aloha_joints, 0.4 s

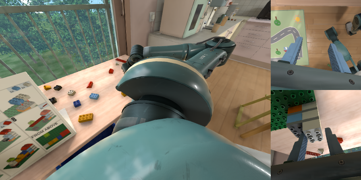R joints 84 126 -92 134 -117 65 57, 259 -539 81, 37 -34 -86, 67 74 0, 38. L joints 123 47 -102 112 115 -94 22, 392 186 221, 0 0 -100, -66 -75 -1, 54. Torso joints 246. Base. Head -71 45. Camera 56 -77 436, 23 -67 -71, -95 -32 0
[2.155, 0.826, -1.783, 1.953, 2.010, -1.637, 0.382, 0.49, 1.473, 2.205, -1.599, 2.347, -2.049, 1.137, 0.998, 0.35, 0.246, 0.000, 0.000, 0.000, -1.240, 0.784]

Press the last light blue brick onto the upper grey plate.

[2.154, 0.826, -1.783, 1.953, 2.009, -1.636, 0.382, 0.49, 1.459, 2.011, -1.450, 2.341, -1.939, 1.393, 1.221, 0.35, 0.246, 0.000, 0.000, 0.000, -1.240, 0.784]
